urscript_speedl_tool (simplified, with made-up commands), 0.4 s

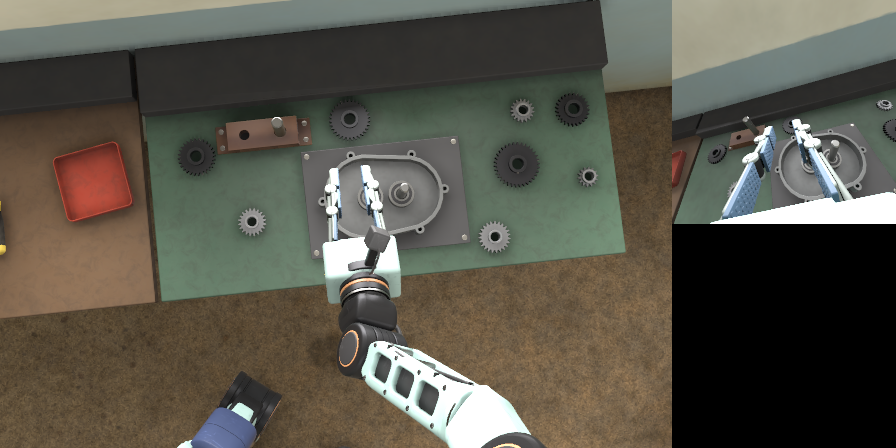R 12 1266 161, -8 57 81, 99 0 10, 31. Camera 1427, -1 100 8, 100 1 0

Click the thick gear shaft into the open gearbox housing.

speedl(in_tool([0.028, -0.165, 0.135, 0.00, 0.00, 0.00]), a=5)
rq_move(197)
